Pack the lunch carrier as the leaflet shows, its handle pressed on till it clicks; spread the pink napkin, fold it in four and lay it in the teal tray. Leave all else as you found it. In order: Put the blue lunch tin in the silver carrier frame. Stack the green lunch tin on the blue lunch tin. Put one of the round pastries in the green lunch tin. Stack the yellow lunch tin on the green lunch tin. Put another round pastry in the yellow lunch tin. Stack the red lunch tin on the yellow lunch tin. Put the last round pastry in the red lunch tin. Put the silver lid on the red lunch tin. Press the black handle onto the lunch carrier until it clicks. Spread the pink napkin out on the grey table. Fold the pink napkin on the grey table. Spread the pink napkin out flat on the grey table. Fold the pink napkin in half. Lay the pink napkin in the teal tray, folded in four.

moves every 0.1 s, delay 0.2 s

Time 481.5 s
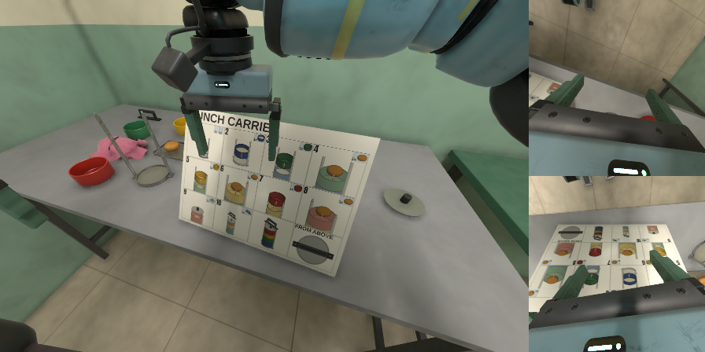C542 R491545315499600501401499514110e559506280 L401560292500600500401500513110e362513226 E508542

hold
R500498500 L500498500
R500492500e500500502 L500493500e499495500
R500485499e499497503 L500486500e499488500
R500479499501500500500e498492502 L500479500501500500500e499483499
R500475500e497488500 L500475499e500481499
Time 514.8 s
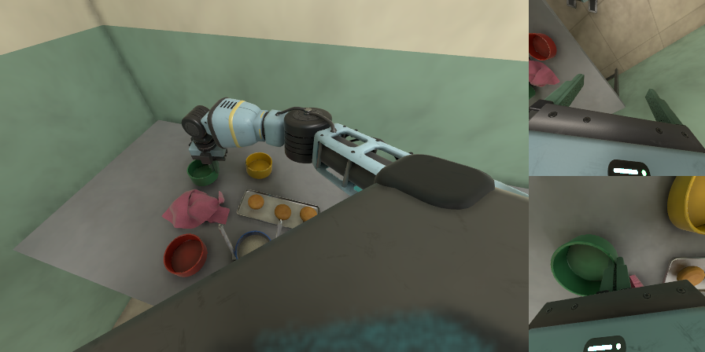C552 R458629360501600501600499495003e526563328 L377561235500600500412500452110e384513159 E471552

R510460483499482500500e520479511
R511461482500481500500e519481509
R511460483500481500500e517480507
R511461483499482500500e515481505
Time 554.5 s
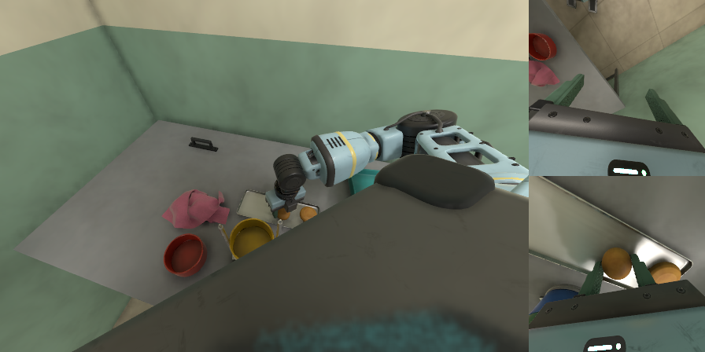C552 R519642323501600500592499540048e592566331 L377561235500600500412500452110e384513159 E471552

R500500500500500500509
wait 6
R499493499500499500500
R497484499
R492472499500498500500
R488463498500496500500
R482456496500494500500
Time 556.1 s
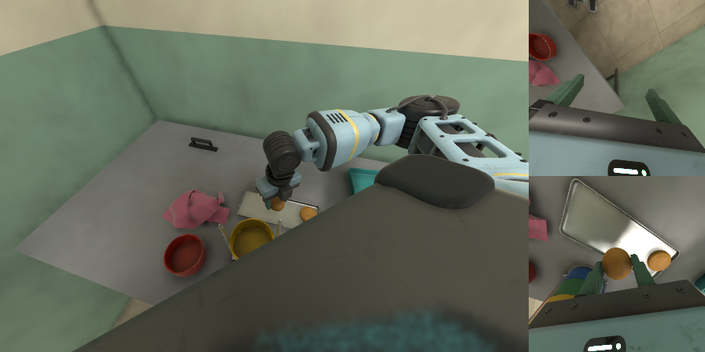C552 R511621321500600500588500548048e587558334 L377561235500600500412500452110e384513159 E471552

R475451495500493500500e472475507
R475450494500492500500e472475505
R477453492500492500500e472476503
R482460486500493500500e475478501
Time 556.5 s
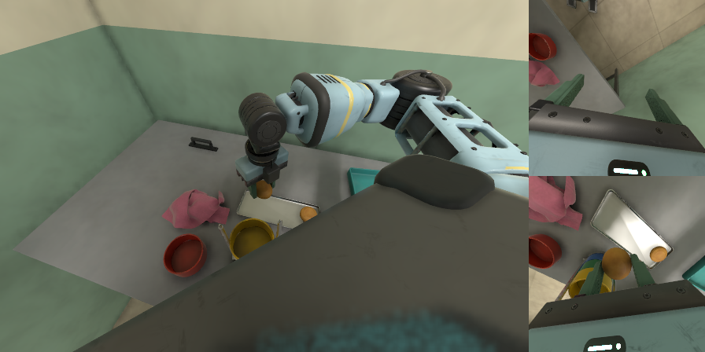C552 R501599319500600500582500558048e575547338 L377561235500600500412500452110e384513159 E471552

R487468478500493500500
R496480466500492500500
R502490456499492500500
R506496454499493500500
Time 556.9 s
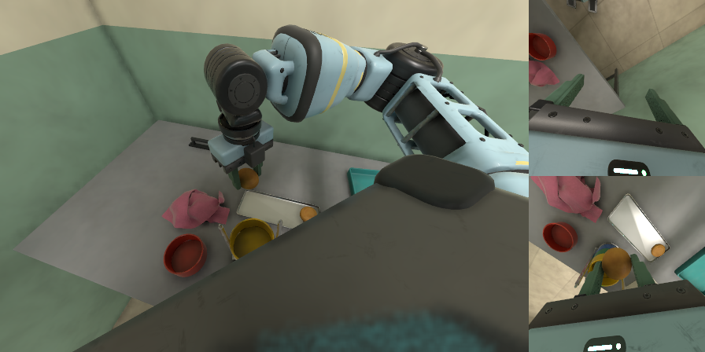C552 R493581312500600500575500566048e564538339 L377561235500600500412500452110e384513159 E471552

R507499456500494500500
R506500468500496500500e487494499
R504500480499497500500e492495499
R502500491
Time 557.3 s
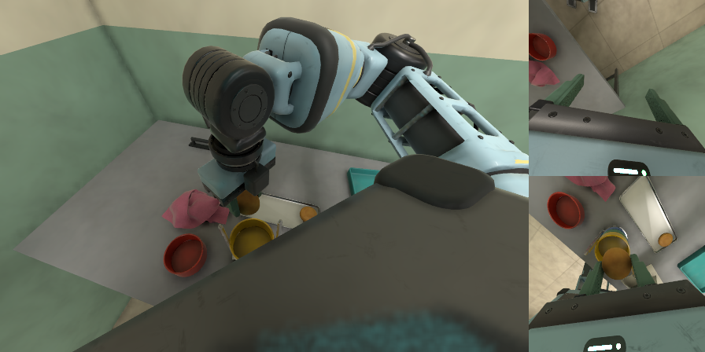C552 R494579294500600500567500574048e556536338 L377561235500600500412500452110e384513159 E471552

R501500496
hold
hold
hold
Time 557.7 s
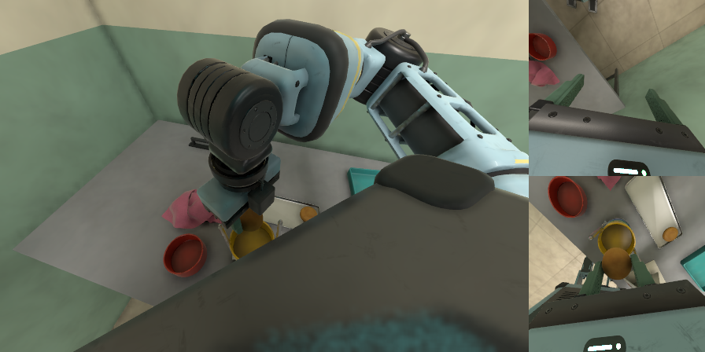C552 R496578288500600499565500576048e554534338 L377561235500600500412500452110e384513159 E471552

R499505500
R499512499
R500523499
R500534499501500500500
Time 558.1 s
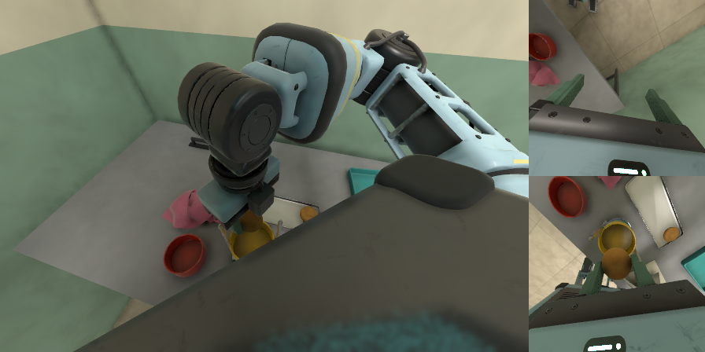C552 R495580288500600499565500576048e554534338 L377561235500600500412500452110e384513159 E471552

R500543500
R500546499
R500545499e502525500
R500540499
